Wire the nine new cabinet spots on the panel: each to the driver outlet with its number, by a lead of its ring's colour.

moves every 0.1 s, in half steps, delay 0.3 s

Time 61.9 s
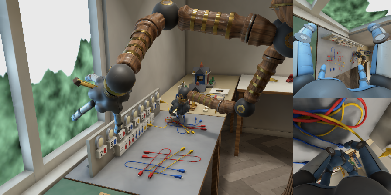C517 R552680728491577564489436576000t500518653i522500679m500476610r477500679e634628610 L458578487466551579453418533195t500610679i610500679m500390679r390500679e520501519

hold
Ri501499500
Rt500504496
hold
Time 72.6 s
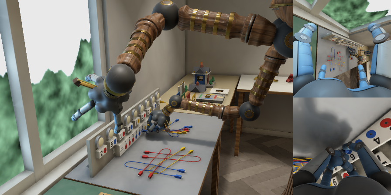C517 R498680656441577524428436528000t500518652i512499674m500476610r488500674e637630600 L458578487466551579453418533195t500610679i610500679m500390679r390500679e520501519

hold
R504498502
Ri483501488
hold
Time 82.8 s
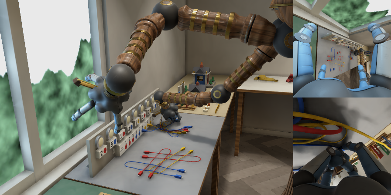C517 R547684711542577549550436558000t500518651i514500677m500476610r485500677e602610618 L458578487466551579453418533195t500610679i610500679m500390679r390500679e520501519

Rt500504497
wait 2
R502490498
R502480498
R504466500
R504460500
R502464500
R502476500
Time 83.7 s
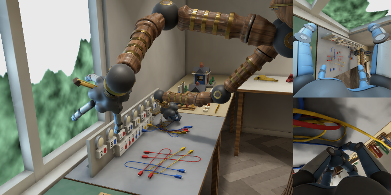C517 R547682711542577549550436558000t500518652i514500677m500476610r486500678e603610618 L458578487466551579453418533195t500610679i610500679m500390679r390500679e520501519

R502488500
hold
hold
R502498500i488500495r513500495
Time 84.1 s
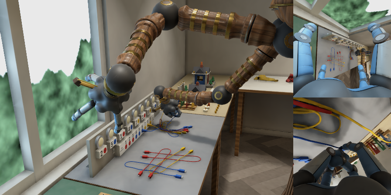C517 R547675711541577549550436558000t500518652i514500677m500476610r486500678e603611617 L458578487466551579453418533195t500610679i610500679m500390679r390500679e520501519

Rt500504496i482500488r518500488
Rt500504497
Rt500504498i482500488
Rt500504496r517500489
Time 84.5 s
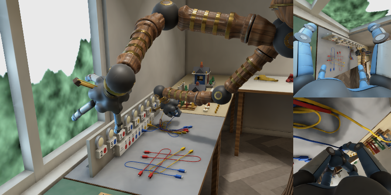C517 R547674711542577549550436558000t500518652i514500678m500476610r486500678e603611617 L458578487466551579453418533195t500610679i610500679m500390679r390500679e520501519

Rt500505493
hold
hold
hold
R502484500500494500500
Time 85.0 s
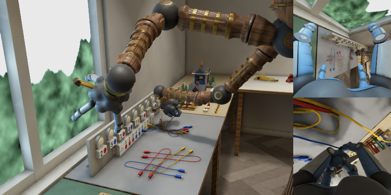C517 R547674711542577549550436558000t500518651i513500677m500476610r487500677e603611617 L458578487466551579453418533195t500610679i610500679m500390679r390500679e520501519

R500470500500482500500
R496470500500466500500
R496478500500452500500
R496480500500446500500
R496480502500446500500
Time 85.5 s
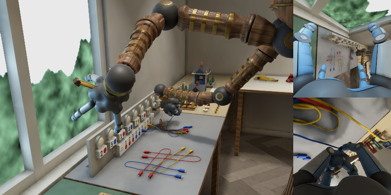C517 R546671712538577551546436561000t500518651i513500677m500476610r487500677e605613615 L458578487466551579453418533195t500610679i610500679m500390679r390500679e520501519

R494480504500446502500
R494480504500444502500
R496480504502444500500
R496480504502446500500
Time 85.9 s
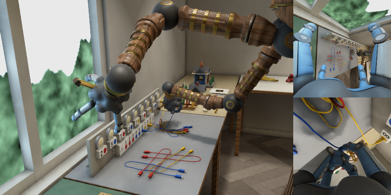C517 R544666712516577562519436575000t500518651i513500677m500475610r487500677e619622610 L458578487466551579453418533195t500610679i610500679m500390679r390500679e520501519

R494480506500446502500
R496480508500444502500
R496480508500444502500
R494480508500444500500
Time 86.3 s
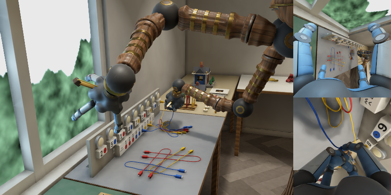C517 R541662713489577563486436575000t500518651i513500677m500476610r487500677e632628607 L458578487466551579453418533195t500610679i610500679m500390679r390500679e520501519

R494480508500444500500
R494480508498446502500
R494480510498446502500
R490484512500446502500
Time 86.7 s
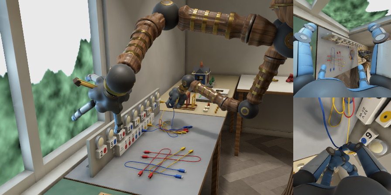C517 R538657714463577553456436563000t500518651i513500677m500476610r487500677e639630608 L458578487466551579453418533195t500610679i610500679m500390679r390500679e520501519

R475502515500454500500
R463522519498466500500
R465522517498482500500
R474514511
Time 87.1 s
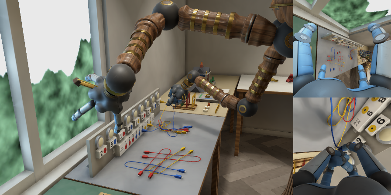C517 R536654715447577536436436543000t500518651i513500677m500475610r487500677e638629614 L458578487466551579453418533195t500610679i610500679m500390679r390500679e520501519

R484506505
R494500502
R500498502
hold
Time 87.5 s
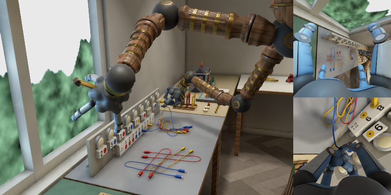C517 R528658718440577523429436529000t500518651i513500677m500476610r487500677e632625620 L458578487466551579453418533195t500610679i610500679m500390679r390500679e520501519

hold
hold
hold
hold
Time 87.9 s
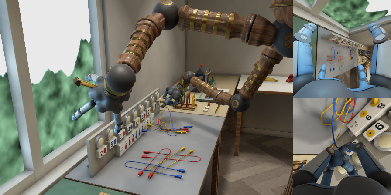C517 R526658719440577523429436529000t500518651i513500677m500476610r487500677e631624621 L458578487466551579453418533195t500610679i610500679m500390679r390500679e520501519

hold
hold
R492496502
R482496503500498498500
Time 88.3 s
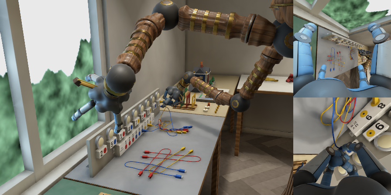C517 R526658719441577523429436529000t500518651i513500677m500476610r487500677e631624621 L458578487466551579453418533195t500610679i610500679m500390679r390500679e520501519

R476496505
R478496507
R482498507
R484496507500500500500
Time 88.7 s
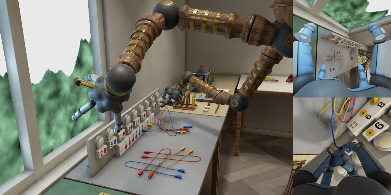C517 R524658719441577523428437529000t500518651i513500677m500476610r487500677e630623622 L458578487466551579453418533195t500610679i610500679m500390679r390500679e520501519

R486498506
R488498504
R488498504
R488498504
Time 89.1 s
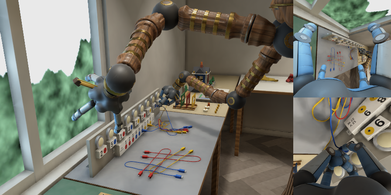C517 R520658721441578523428437528000t500518651i513500677m500476610r487500677e626621625 L458578487466551579453418533195t500610679i610500679m500390679r390500679e520501519

R492500504
hold
hold
hold
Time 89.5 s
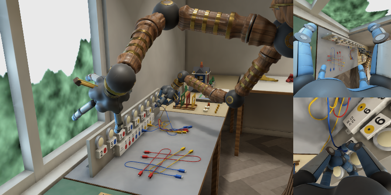C517 R518658722441578523428437529000t500518651i513496676m500476610r487496676e624620626 L458578487466551579453418533195t500610679i610500679m500390679r390500679e520501519

Rt500505494i509500500r491500500
hold
Rt500505495i509501500r491501500
Rt500504496i509501500r490501501
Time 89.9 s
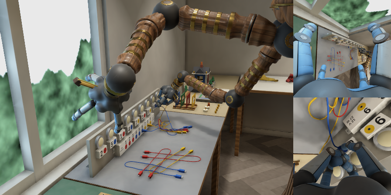C517 R518658722441578523428437529000t500518651i513496676m500476610r487496676e624620626 L458578487466551579453418533195t500610679i610500679m500390679r390500679e520501519

Rt500504497i505502502r497502502
Ri501503502r500503502
R502498498t500504497i498503502r503502502
Rt500504497i497502501
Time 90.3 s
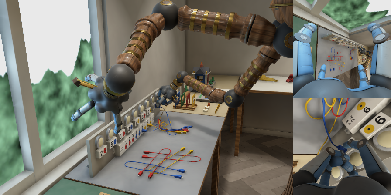C517 R516658722441578523428437528000t500519650i521496676m500476610r478496676e624620626 L458579487466551579453418533195t500610679i610500679m500390679r390500679e520501519

Rt500504497i498501501
Rr501501500
Rt500505493
hold
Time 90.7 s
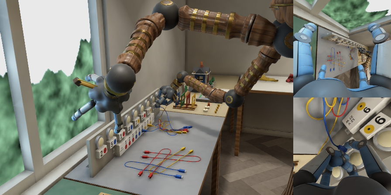C517 R516658722441578523428437528000t500518652i524499678m500476610r477499678e624620626 L458578487466551579453418533195t500610679i610500679m500390679r390500679e520501519

hold
hold
R510504496
R518510493500502502500
R522512491t500504496
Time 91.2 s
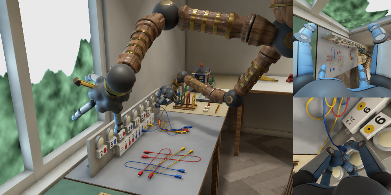C517 R516658722441578523428437528000t500518650i522500679m500476610r478500679e624620626 L458578487466551579453418533195t500610679i610500679m500390679r390500679e520501519

R520508491502500502500t500504497
R512504494502500502500t500504497
R504500498t500504497
Rt500504497
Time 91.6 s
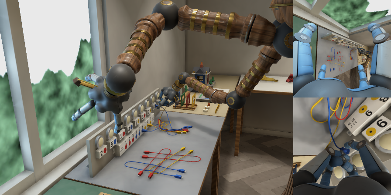C517 R519660721441577523428437529000t500518650i522500679m500476610r478500679e627622624 L458578487466551579453418533195t500610679i610500679m500390679r390500679e520501519

hold
Rt500505493i491500499r509500499
Ri482500491r518500491
Ri481500489r519500489
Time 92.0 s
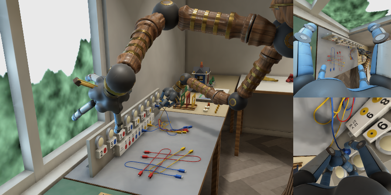C517 R521661720440577524429436529000t500518652i522500679m500476610r478500679e628623623 L458578487466551579453418533195t500610679i610500679m500390679r390500679e520501519

Ri482500488r518500488
Ri483500488r517501488
Rt500504496i483500487r517501487
Rt500504497
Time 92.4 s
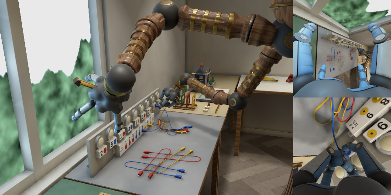C517 R521661720440577524429436529000t500519650i511500674m500476610r490500674e628623623 L458578487466551579453418533195t500610679i610500679m500390679r390500679e520501519

Rr517501488
Rt500504497i483500488
Rt500504497
hold
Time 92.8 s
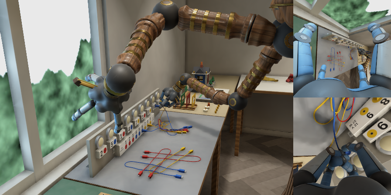C517 R521661720440577524429436529000t500518650i510500673m500476610r490500673e628623623 L458578487466551579453418533195t500610679i610500679m500390679r390500679e520501519

hold
hold
hold
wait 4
R494494502
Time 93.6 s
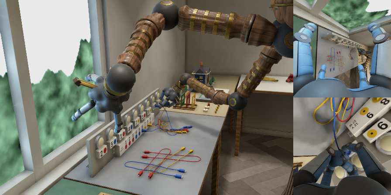C517 R521661720440577524429436529000t500518652i510500673m500476610r490500673e628623623 L458578487466551579453418533195t500610679i610500679m500390679r390500679e520501519

R486490506
R480490507
R474492509
R470492511t500504497
R472492511t500504496i483506489r516507489
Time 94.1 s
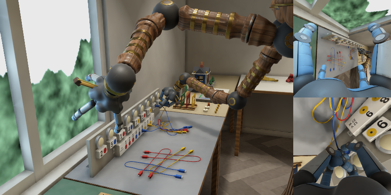C517 R520660721441577524429436529000t500518653i510496672m500476610r491496672e627622624 L458578487466551579453418533195t500610679i610500679m500390679r390500679e520501519

R472492509t500505493r517509489
R470496509
R472498509
R474500511i483513490
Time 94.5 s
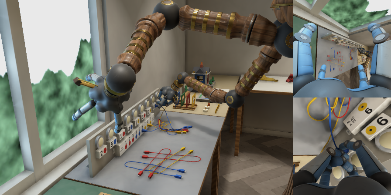C517 R517660722441577523428437529000t500517654i511489672m500476610r491489671e624620626 L458578487466551579453418533195t500610679i610500679m500390679r390500679e520501519

R474500511
R474498513
R474496511
R476496507
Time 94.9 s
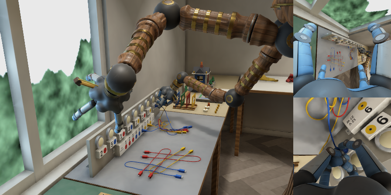C517 R516660722441578523428437529000t500519650i511486671m500476610r491486670e623619627 L459578487466551579453418533195t500610679i610500679m500390679r390500679e520502519

R486498504
R496502498
R504502494
R508502492
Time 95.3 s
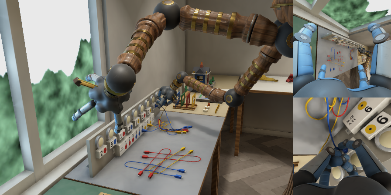C517 R516659722442578523428437529000t500518651i511485670m500476610r491485670e623619627 L458578487466551579453418533195t500610679i610500679m500390679r390500679e520502519

R504498494t500505495
Rt500505494i482505488r518505488
Ri482503488
Rt500505495
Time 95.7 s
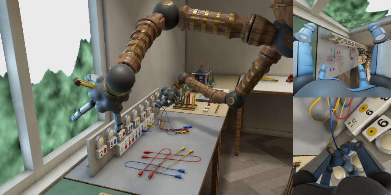C517 R518661721441577524429436529000t500518651i510495672m500476610r491495672e626621625 L458578487466551579453418533195t500610679i610500679m500390679r390500679e520502519

Ri504501499r495501500
Rt500504496i509501500r491501500
R498496498t500504496
Rt500504497i509501500r491501500
Ri510501502r487501503
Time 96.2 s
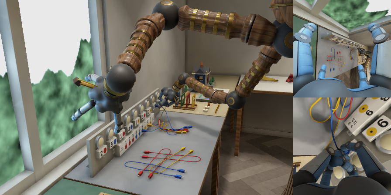C517 R518661721441577524429436529000t500519650i511495672m500476610r491495672e626621624 L458578487466551579453418533195t500610679i610500679m500390679r390500679e520501519

Rt500504497i505502504r493502505
Rt500504498i498503503r501503503
Rt500504496
Rt500505493i497502502r503502502
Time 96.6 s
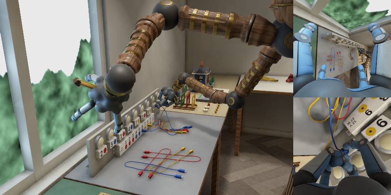C517 R518660721440577524429436529000t500518651i520496672m500476610r481496672e626621624 L458578487466551579453418533195t500610679i610500679m500390679r390500679e520501519

Ri500501503r500501503
Rt500505494i502501503
hold
hold
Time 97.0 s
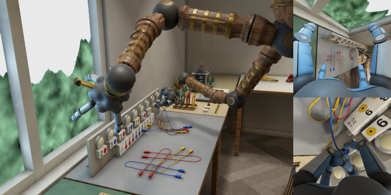C517 R518660721440577524429436529000t500518652i521499676m500476610r478499676e626621624 L458578487466551579453418533195t500610679i610500679m500390679r390500679e520501519

R506498498t500504496
R510498496
R512498496t500504496
R512498496t500504497
R508498498500498500500t500504497
